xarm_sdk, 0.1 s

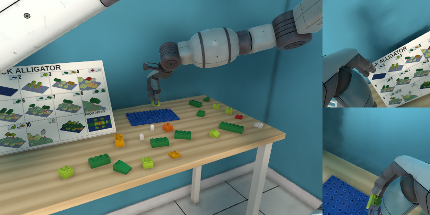R 761 -84 819, 3 0 -100, 97 -23 3, 25, tips 22 36 153, 30 81 154, 6 82 155. L 637 450 1133, 0 0 -100, -100 0 0, 119, tips 21 14 152, 30 -130 154, 6 -130 154. Base. Camera -151 461 1199, 78 -50 -37, -53 -85 1
right.set_servo_cartesian([761.4, -84.5, 819.1, 178.2, -0.3, 76.9])
right.set_gripper_position(180)
right.move_thumb(21.6, 36.0, 152.7)
right.move_index(29.9, 81.5, 154.4)
right.move_middle(6.4, 81.9, 154.6)
left.set_servo_cartesian([636.7, 450.5, 1133.1, -179.9, 0.0, -90.0])
left.set_gripper_position(850)
left.move_thumb(21.4, 13.5, 151.9)
left.move_index(29.9, -129.6, 153.6)
left.move_middle(5.8, -130.1, 154.5)
base.move(0.0, 0.0, 0.0)

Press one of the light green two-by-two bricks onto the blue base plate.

right.set_servo_cartesian([774.2, -100.5, 808.1, 177.9, -0.3, 76.9])
right.set_gripper_position(73)
right.move_thumb(24.6, 63.2, 143.5)
right.move_index(29.4, 62.0, 148.2)
right.move_middle(6.7, 71.4, 151.0)
left.set_servo_cartesian([636.7, 450.7, 1132.8, -179.9, 0.0, -90.0])
base.move(0.0, -0.1, 0.0)
